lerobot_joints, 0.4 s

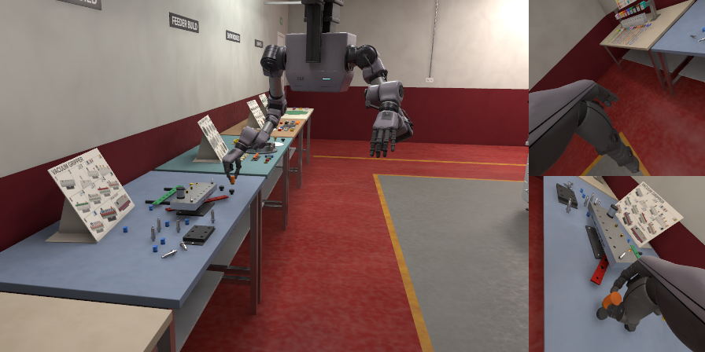R joints -48 11 115 -24 -40 56, 198 -360 92, 1 1 -100, 86 -51 0, 8, tips 14 30 124, 22 63 125, 5 44 64, -12 41 57, -27 39 52. L joints 10 30 120 26 -90 14, 498 375 336, 0 0 -100, -100 0 0, 96, tips 15 12 123, 26 -105 124, 5 -106 125, -16 -106 122, -40 -102 103. Torso joints 689. Base. Camera 2029 629 615, -89 -40 -24, -41 91 1
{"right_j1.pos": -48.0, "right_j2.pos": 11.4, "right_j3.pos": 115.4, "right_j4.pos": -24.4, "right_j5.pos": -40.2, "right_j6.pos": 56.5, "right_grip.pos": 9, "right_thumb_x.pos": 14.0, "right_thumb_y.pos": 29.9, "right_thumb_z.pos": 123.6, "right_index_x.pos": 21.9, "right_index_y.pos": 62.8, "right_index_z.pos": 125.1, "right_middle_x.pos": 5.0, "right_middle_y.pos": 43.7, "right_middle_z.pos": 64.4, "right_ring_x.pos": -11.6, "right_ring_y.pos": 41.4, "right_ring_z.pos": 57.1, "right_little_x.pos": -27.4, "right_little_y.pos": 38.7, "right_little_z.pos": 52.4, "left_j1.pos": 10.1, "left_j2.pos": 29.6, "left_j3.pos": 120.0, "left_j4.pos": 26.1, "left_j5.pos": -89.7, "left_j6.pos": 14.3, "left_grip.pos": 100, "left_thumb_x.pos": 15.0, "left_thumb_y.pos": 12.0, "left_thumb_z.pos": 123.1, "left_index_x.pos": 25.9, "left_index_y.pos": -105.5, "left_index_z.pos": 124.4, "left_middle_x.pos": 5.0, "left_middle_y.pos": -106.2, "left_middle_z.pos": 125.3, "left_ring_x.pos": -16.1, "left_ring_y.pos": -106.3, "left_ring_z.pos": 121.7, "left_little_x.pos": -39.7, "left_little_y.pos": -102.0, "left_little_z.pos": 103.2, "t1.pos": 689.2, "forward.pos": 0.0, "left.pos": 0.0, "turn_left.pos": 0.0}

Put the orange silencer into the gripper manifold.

{"right_j1.pos": -42.0, "right_j2.pos": 36.3, "right_j3.pos": 119.6, "right_j4.pos": 1.4, "right_j5.pos": -43.2, "right_j6.pos": 44.2, "right_grip.pos": 0, "right_thumb_x.pos": 16.7, "right_thumb_y.pos": 44.8, "right_thumb_z.pos": 118.7, "right_index_x.pos": 20.9, "right_index_y.pos": 47.5, "right_index_z.pos": 119.8, "right_middle_x.pos": 5.0, "right_middle_y.pos": 44.5, "right_middle_z.pos": 63.2, "right_ring_x.pos": -11.7, "right_ring_y.pos": 42.8, "right_ring_z.pos": 55.7, "right_little_x.pos": -27.3, "right_little_y.pos": 39.3, "right_little_z.pos": 51.0, "left_j1.pos": 10.0, "left_j2.pos": 29.7, "left_j3.pos": 120.0, "left_j4.pos": 26.2, "left_j5.pos": -89.7, "left_j6.pos": 14.3, "left_grip.pos": 100, "left_thumb_x.pos": 15.0, "left_thumb_y.pos": 11.9, "left_thumb_z.pos": 123.1, "left_index_x.pos": 25.9, "left_index_y.pos": -105.4, "left_index_z.pos": 124.4, "left_middle_x.pos": 5.0, "left_middle_y.pos": -106.2, "left_middle_z.pos": 125.3, "left_ring_x.pos": -16.1, "left_ring_y.pos": -106.3, "left_ring_z.pos": 121.7, "left_little_x.pos": -39.7, "left_little_y.pos": -102.0, "left_little_z.pos": 103.2, "t1.pos": 689.2, "forward.pos": 0.0, "left.pos": 0.0, "turn_left.pos": 0.0}
